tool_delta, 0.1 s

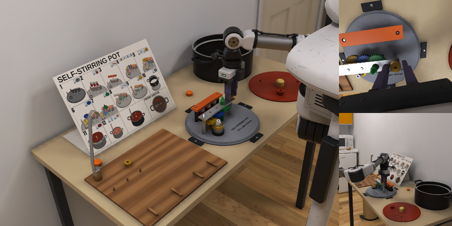R 188 733 1235, 0 100 -1, 61 1 79, 33. Base. Camera 835, -3 54 84, 100 6 0

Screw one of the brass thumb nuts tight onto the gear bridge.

R500500500500500500481 B500500500
